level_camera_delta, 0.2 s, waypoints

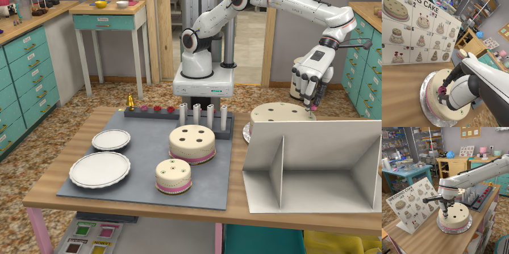R 410 555 1115, 0 100 0, -76 0 -65, 13, tips 22 43 176, 21 90 178, 10 64 89, -14 60 80, -31 59 73. Base. Camera 694, -1 50 87, 100 2 0

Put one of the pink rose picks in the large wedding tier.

R499503498500500500487t501510498i501491498m500500500r499500500l501500500 B500500500
